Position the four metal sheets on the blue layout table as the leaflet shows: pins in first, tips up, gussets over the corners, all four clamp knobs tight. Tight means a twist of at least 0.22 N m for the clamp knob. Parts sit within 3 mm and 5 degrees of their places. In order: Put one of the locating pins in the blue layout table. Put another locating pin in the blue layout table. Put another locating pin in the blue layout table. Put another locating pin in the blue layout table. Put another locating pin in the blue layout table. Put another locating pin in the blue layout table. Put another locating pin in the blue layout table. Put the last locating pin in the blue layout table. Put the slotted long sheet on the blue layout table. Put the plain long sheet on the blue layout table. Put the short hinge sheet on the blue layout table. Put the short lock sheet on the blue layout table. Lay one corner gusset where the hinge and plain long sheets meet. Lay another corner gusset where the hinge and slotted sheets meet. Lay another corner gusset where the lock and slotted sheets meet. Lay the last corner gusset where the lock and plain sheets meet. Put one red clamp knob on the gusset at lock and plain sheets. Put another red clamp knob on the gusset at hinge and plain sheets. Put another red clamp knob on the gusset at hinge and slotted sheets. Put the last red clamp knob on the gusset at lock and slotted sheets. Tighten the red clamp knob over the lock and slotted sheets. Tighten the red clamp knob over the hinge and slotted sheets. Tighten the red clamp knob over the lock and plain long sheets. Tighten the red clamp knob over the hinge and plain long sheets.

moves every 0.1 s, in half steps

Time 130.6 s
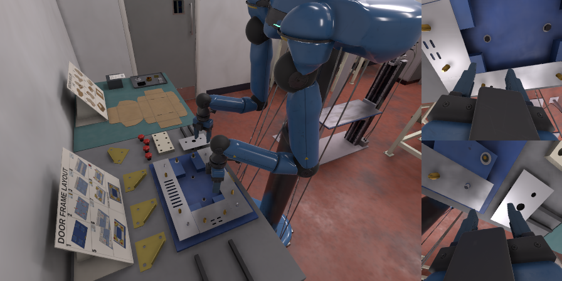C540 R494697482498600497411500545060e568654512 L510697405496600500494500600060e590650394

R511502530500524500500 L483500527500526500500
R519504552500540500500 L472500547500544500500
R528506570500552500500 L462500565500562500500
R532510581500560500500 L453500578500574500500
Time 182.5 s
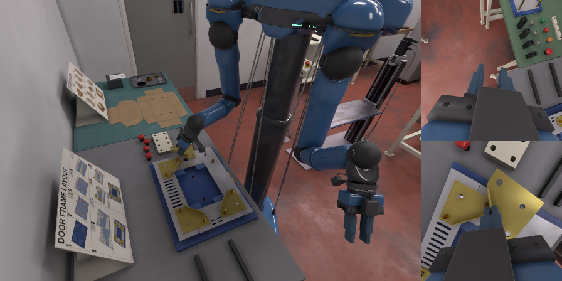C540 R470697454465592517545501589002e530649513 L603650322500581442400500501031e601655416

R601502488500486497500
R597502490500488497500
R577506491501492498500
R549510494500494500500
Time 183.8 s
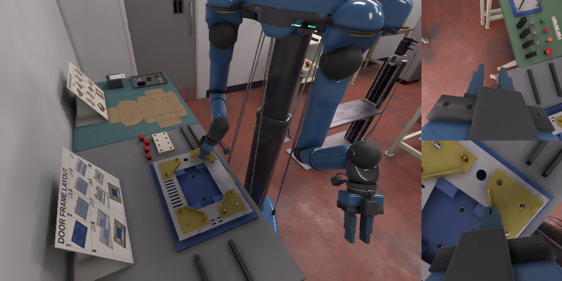C540 R493700451465593513535500594002e513646523 L603650322500581442400500501031e601655416

R500508500
R500508500
R500510500
R500510500
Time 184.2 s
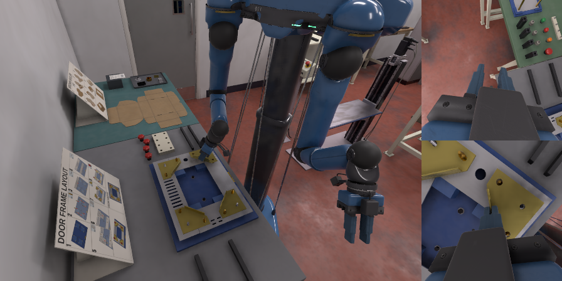C540 R493703451465593514535499594002e513646523 L603650322500581442400500501031e601655416

R500508500
R500508500
R502510501
R502510501
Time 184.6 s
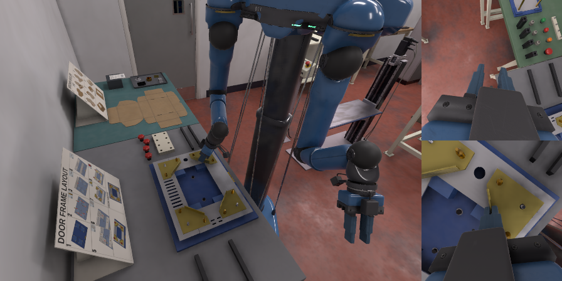C540 R493705451465593514535499594002e513646523 L603650322500581442400500501031e601655416

R500508500
R500508500
R500506500
hold
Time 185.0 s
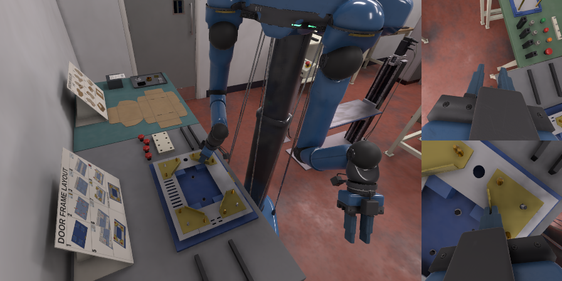C540 R493707451465593514535500594002e513646523 L603649322500581442400500501031e601655416

hold
R502504501501500498528
hold
R502502501498500499500
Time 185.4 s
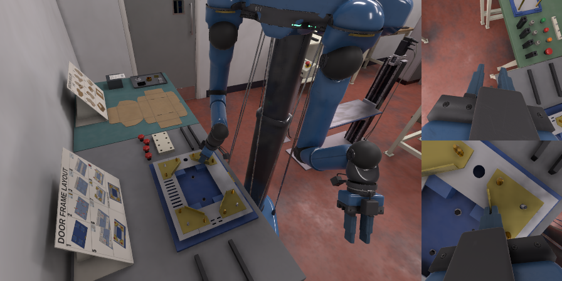C540 R493707451465593514535499594002e513646522 L603650322500581442400500501031e601655416

hold
R500500500
hold
R499496502
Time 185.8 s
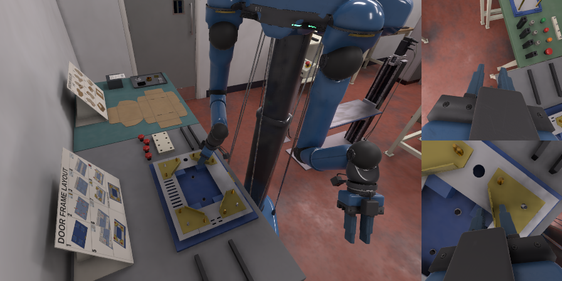C540 R493707451465593513535500594030e513646523 L603650322500581442400500501031e602655416

R499482502
R493468502500500500520
R469466503
R444472505500500497500
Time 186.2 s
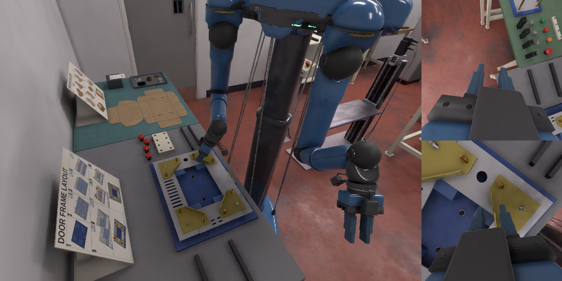C540 R490701451466593513535500594030e516646523 L603650322500581442400500501031e601655416

R427484507499500494500
R417494506497500495500
R410498508498500496500
R403500513498500496500
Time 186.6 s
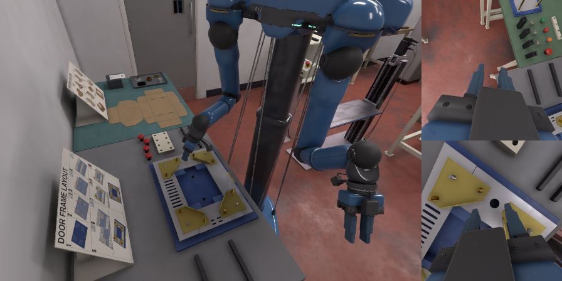C540 R472699453470595512535499594050e532648514 L603650322500581442400500501031e601655416

R396500515497500495500
R388500519498500493500
R380500525498500493500
R379500532496500492500
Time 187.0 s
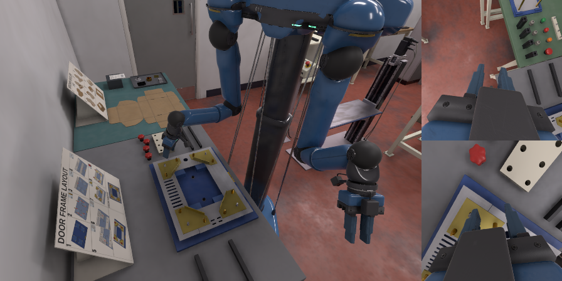C540 R448699457476597510535500594050e529653494 L603650322500581442400500501031e602655416

R381500539496500489500
R385500550496500489500
R390500560496500489500
R399500572495500488500
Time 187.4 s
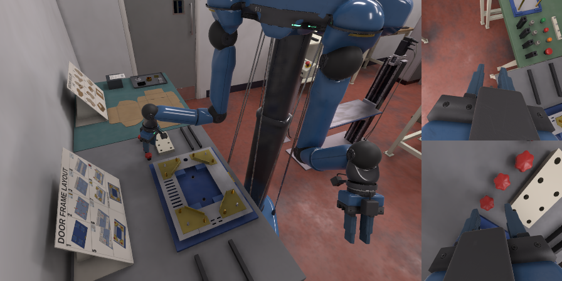C540 R423700468485599506535500594050e509655483 L603650322500581442400500501031e601655416

R410500584495500488500
R427498598496500486500
R446498606494500485500
R465508596495500488500
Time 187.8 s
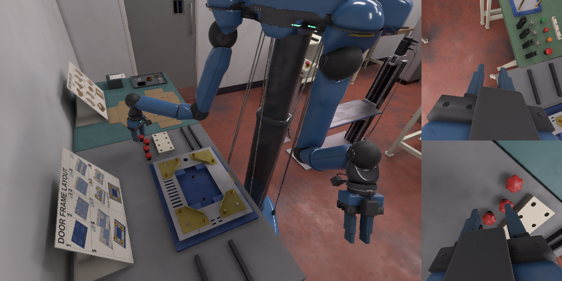C540 R406700489496600501535500594050e488652485 L603650322500581442400500501031e601655416

R480520577498500490500
R491530545
R496534517
R500524503500500500500
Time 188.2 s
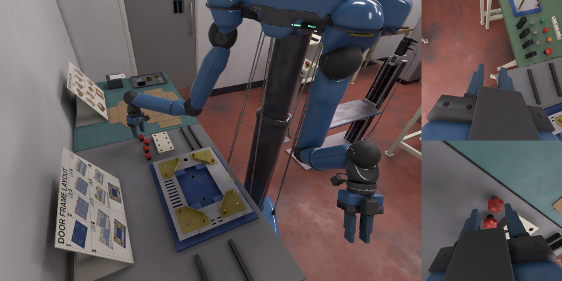C540 R403706500500600500535500594050e482649488 L603649322500581442400500501031e601655416

R500508500
hold
hold
R502514504
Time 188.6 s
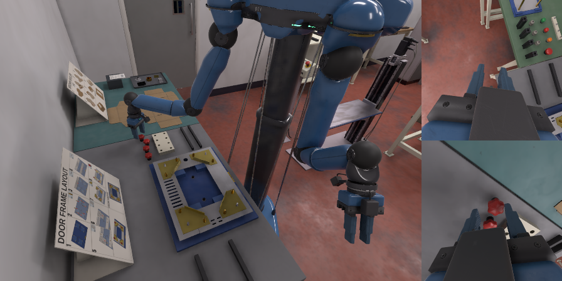C540 R403707500500600500535500594050e482649488 L603650322500581442400500501031e602655416

R504528508
R505534509502502501500
R504532508
R502518504
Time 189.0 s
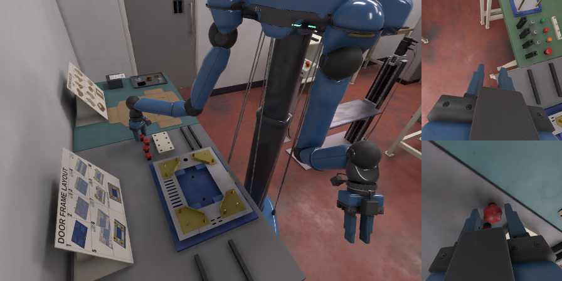C540 R404714502500600500536500593050e483650489 L603650322500581442400500501031e601655416

hold
R500500500
R500500500500500500460
R500500500500500500460
R500498500500500500460
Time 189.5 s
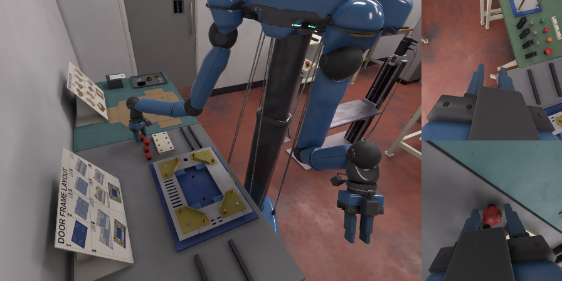C540 R404715502500600500536500593043e483650489 L603650322500581442400500501031e601655416

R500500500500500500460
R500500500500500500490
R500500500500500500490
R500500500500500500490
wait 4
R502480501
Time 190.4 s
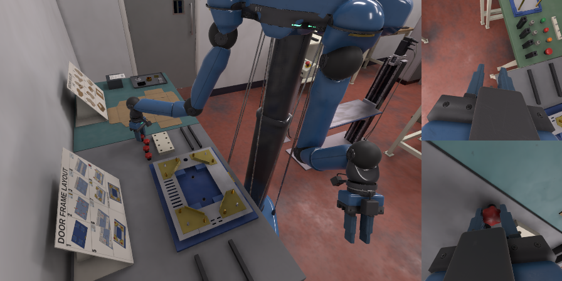C540 R404715502500600500536500593033e483650489 L603650322500581442400500501031e601655416

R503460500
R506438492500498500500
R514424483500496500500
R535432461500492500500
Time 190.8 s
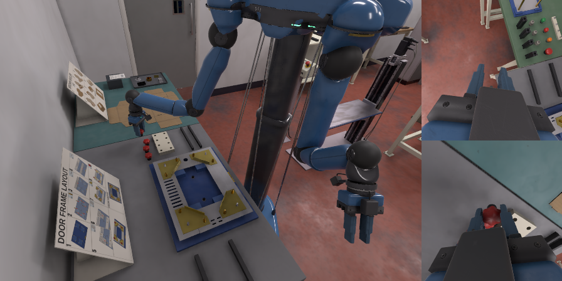C540 R406702501499600501535500594034e485650488 L603649322500581442400500501031e601655416

R554452438498488499500
R572472420500486497500
R581486409500484497500
R585492404498482499500
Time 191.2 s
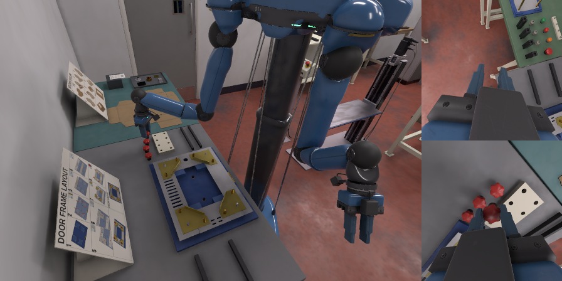C540 R420694484500600501525499597033e498654484 L603650322500581442400500501031e601655416

R585492404498482499500
R585492404498482499500
R585494404498482499500
R588494410498480499500
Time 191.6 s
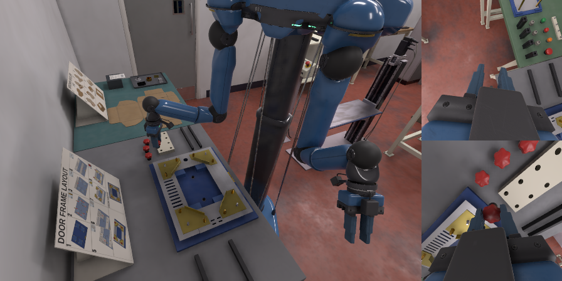C540 R439693463499600501511499599033e513655484 L603650322500581442400500501031e601655416

R595496417498478499500
R606498432498476499500
R616500451498474499500
R622504482498470499500
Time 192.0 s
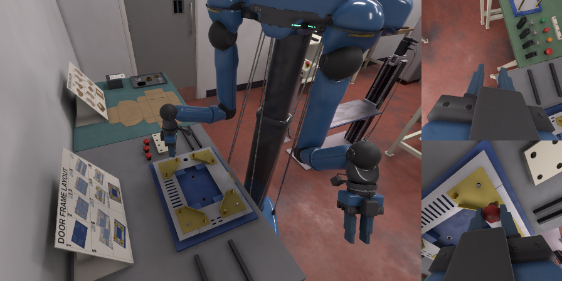C540 R462692448499600501493499600033e526654492 L603650322500581442400500501031e601655416

R623508511498468499500
R616512542498468499500
R607516563498470499500
R590518567500476497500
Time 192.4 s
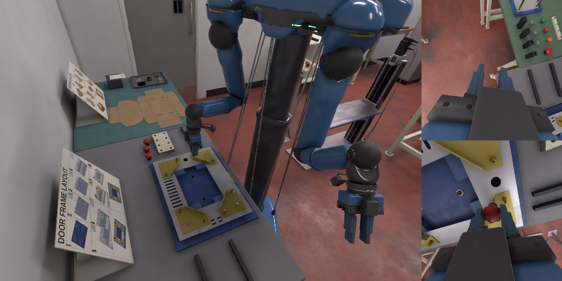C540 R487694456499600500469500595033e541645514 L603650322500581442400500501031e601655416

R571520562500480497500
R546522541500486500500
R526524522500492500500
R509516508
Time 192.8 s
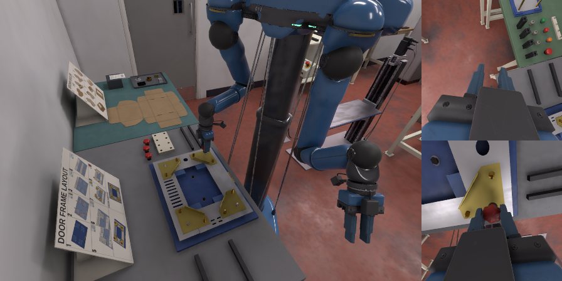C540 R499699466500600500459500591033e549635528 L603649322500581442400500501031e601655416

R502504501
hold
hold
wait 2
R501504498501500498500
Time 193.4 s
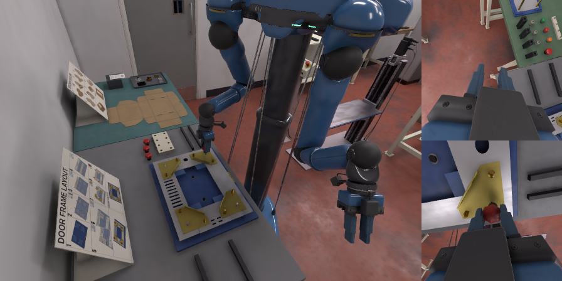C540 R499699466500600500459500591033e549635528 L603650322500581442400500501031e601655416

R501508498
R501512498
R501518498
R500500500500500500500
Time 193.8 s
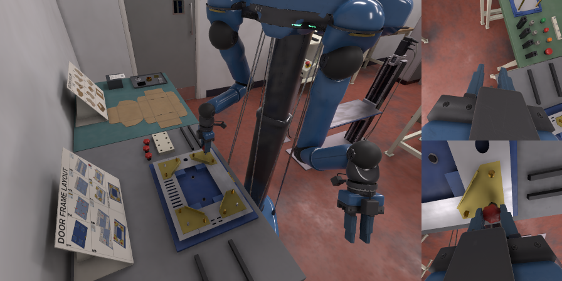C540 R499699466499600500459500591033e548635528 L603649322500581442400500501031e601655416

hold
hold
hold
hold
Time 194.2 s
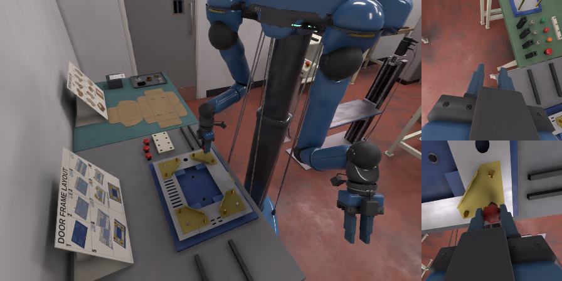C540 R499699466500600500458500591033e549635528 L603650322500581442400500501031e601655416

hold
R500498500
R501494498
R500490497500500497500
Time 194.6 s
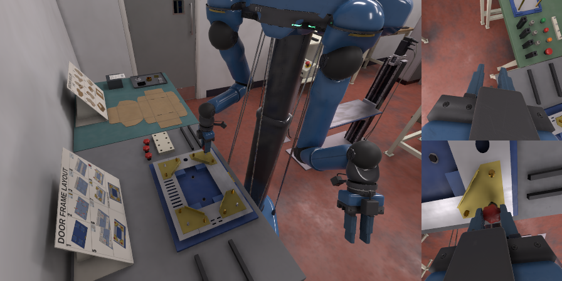C540 R499699465500600500459500591033e548635528 L603650322500581442400500501031e601655416

hold
R500498500
hold
hold
hold
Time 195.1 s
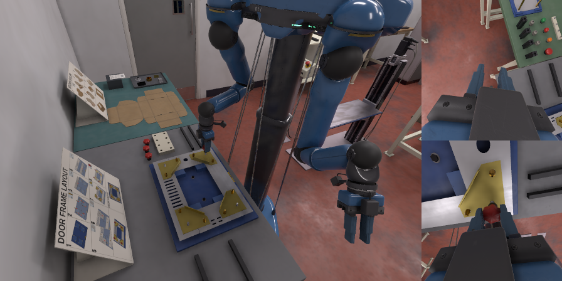C540 R499698465501600500459500591033e549636527 L603650322500581442400500501031e601655416

R501500498500500503500
hold
R501504498
R500508500
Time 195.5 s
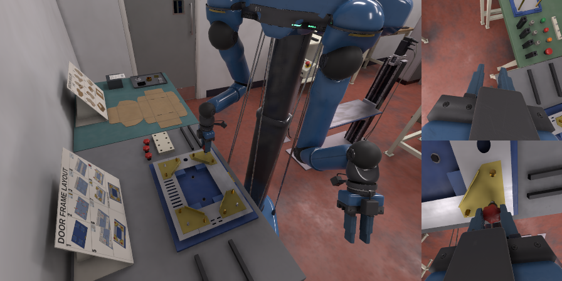C540 R499698465500600500459500591033e547635529 L603650322500581442400500501031e601655416

R498510499
R500510500
R500510500
R500510500
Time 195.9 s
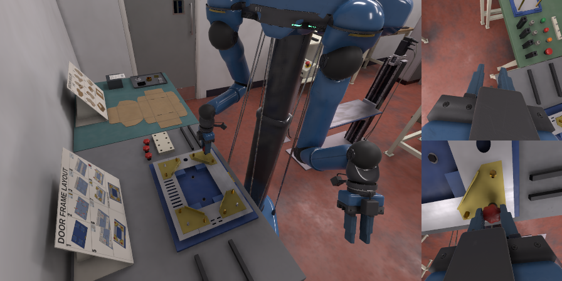C540 R499701465500600500459500591033e547636529 L603650322500581442400500501031e601655416

R500508500
hold
R503502497
hold
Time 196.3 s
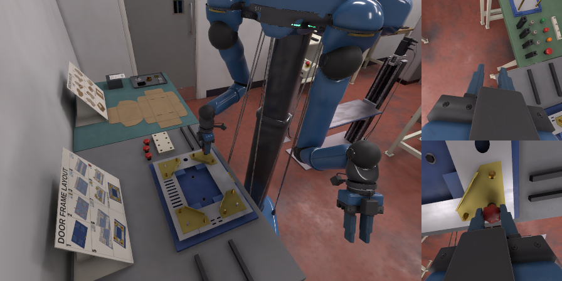C540 R499702465499600500459500591033e547636529 L603649322500581442400500501031e601655416

hold
R503500497500500500517
hold
hold
R501498498
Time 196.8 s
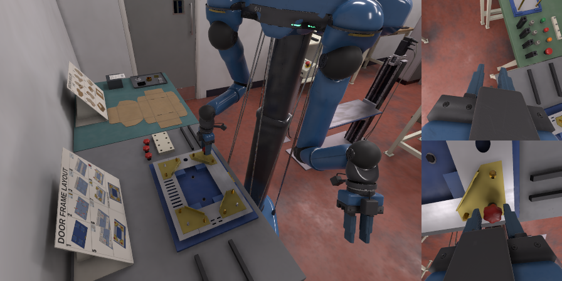C540 R499702465499600500459500591050e547636529 L603650322500581442400500501031e601655416

R500496500
R500494500
R497482500
R494468498500502500500
